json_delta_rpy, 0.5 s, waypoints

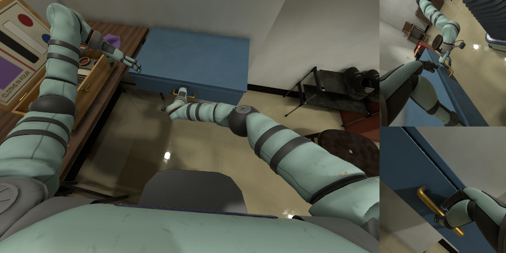R 609 76 702, 46 -7 -88, 87 -13 47, 0, tips 11 33 104, 18 40 101, 4 44 101. L 597 320 885, 18 -2 -98, 15 99 0, 81, tips 13 27 93, 18 -105 94, 4 -106 95. Base. Head 4 55. Camera 161 7 1286, 40 4 -91, 6 -100 -1

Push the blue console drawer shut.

{"right": {"position": {"x": 10.1, "y": -2.4, "z": 5.9}, "rotation": {"roll": -0.1, "pitch": -0.2, "yaw": 0.0}, "thumb": {"thumb_x": 5.0, "thumb_y": 26.1, "thumb_z": -13.0}, "index": {"index_x": -1.2, "index_y": -4.7, "index_z": -2.8}, "middle": {"middle_x": 0.0, "middle_y": 0.2, "middle_z": 0.1}}, "left": {"position": {"x": 0.2, "y": -0.3, "z": -0.4}, "thumb": {"thumb_x": -0.8, "thumb_y": -0.1, "thumb_z": 0.2}, "index": {"index_x": -0.1, "index_y": -0.2, "index_z": -0.1}, "middle": {"middle_x": -0.1, "middle_y": 0.1, "middle_z": 0.4}}, "base": {"forward": -0.2, "left": 0.0, "turn_left": 0.0}}
